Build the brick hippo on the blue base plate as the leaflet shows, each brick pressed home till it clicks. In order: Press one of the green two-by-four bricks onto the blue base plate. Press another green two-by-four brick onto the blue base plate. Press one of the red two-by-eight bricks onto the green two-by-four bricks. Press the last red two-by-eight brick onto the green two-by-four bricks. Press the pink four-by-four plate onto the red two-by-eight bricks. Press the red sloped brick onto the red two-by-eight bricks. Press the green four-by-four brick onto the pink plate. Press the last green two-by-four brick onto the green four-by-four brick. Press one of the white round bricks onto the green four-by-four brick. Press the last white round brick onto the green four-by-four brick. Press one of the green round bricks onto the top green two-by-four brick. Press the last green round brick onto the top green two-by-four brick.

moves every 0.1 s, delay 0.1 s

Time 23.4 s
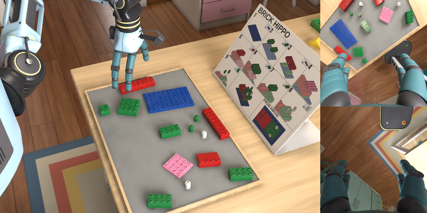C545 R456643260500600500533500594112t519434631i519566631m481566631r481434631e383598257 L482661446500600500467500406111t519566631i519434631m481434631r481566631e416616483

hold
hold
hold
hold
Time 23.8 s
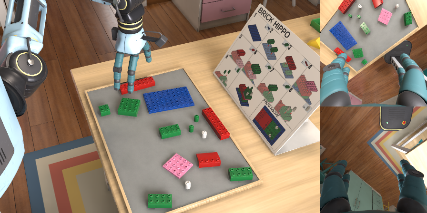C545 R455643259501600500533500594112t519434631i519566631m481566631r481434631e383598257 L481661445501600500466500406111t519566631i519434631m481434631r481566631e420616483

hold
L502500499
hold
hold
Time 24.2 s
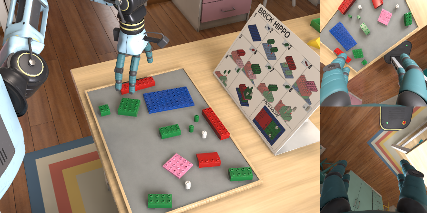C545 R456644259500600500533500594112t519434631i519566631m481566631r481434631e384598257 L482661445500600500466500406111t519566631i519434631m481434631r481566631e420616483

hold
hold
L506513484500498500500t500488500i500512500m500512500r500488500
L510526469500496500500
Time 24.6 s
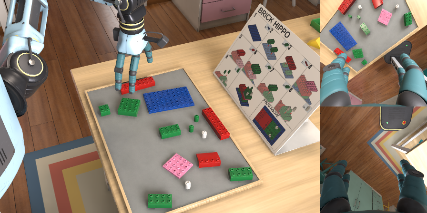C545 R456644259500600500533500594112t519434631i519566631m481566631r481434631e384598257 L482661445500600500466500406111t519566631i519434631m481434631r481566631e420616483

L515538455500494500500t500489500i500511500m500511500r500489500
L518542449500493500500t500489499i500511499m500511499r500490499
L519544445500492500500t500489500i500511500m500511500r500489500
L518543444499492500500t500489500i500511500m500511500r500489500e564571498
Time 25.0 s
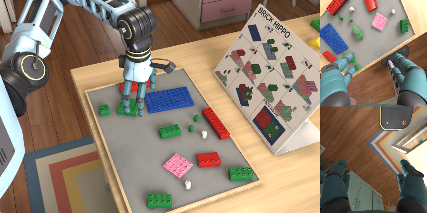C545 R456644259500600500533500594112t519434631i519566631m481566631r481434631e384598257 L487673430500600501474501404084t519549631i519449631m481449631r481551631e433620483

L515538453498492500500t500488500i500512500m500512500r500488500e556593493
L513531462498493499500t500488500i500511500m500511500r500489500e540585485
L512525466500494499500t500489500i500511500m500511500r500489500e530553479
L510525466501494499500t500495500i500505500m500505500r500495500e524530479
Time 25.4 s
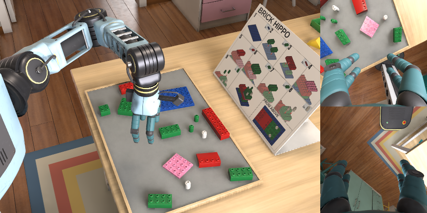C545 R456644259500600500533500594112t519434631i519566631m481566631r481434631e383598257 L491686416499600499483499402056t519535631i519462631m481462631r481538631e455650479

L511531461501493500500t500497500i500505500m500505500r500495500e523520479
R502502499 L514539454500492500500t500497499e525520474
L517544449500492499500t500490498i500514497m500514497r500486497e526520469
L516546449500492499500t500496499i500506499m500506499r500494499e523520468
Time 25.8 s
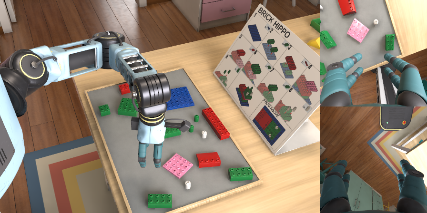C545 R456644259500600500533500594112t519434631i519566631m481566631r481434631e383598257 L494697402499600500491500400045t519530631i519468631m481468631r481532631e466662469

L513543458499494499500t500502501i500501500m500501500r500499500
L509538470499496499500i500496501m500496501r500504501
L505526484
L503514493
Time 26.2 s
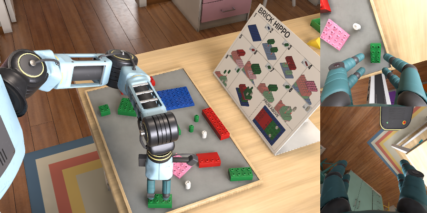C545 R456644259500600500533500594112t519434631i519566631m481566631r481434631e383598257 L498711388499600501498501400041t519529631i519472631m481472631r481529631e473670457

hold
hold
hold
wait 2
L503502500
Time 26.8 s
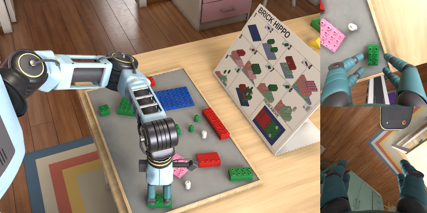C545 R456644259500600500533500594112t519434631i519566631m481566631r481434631e383598257 L498713387500600500498500400042t519530631i519471631m481471631r481530631e473671456

L503503499
hold
hold
hold
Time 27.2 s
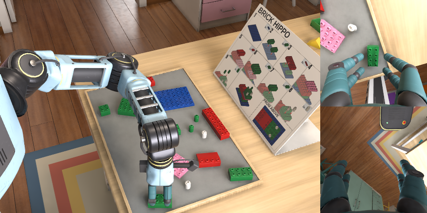C545 R456644259500600500533500594112t519434631i519566631m481566631r481434631e383598257 L499713387500600500498500400042t519530631i519471631m481471631r481530631e473671456

L502508501
L503515502
L503521502
L502522501
L501519500500500499500
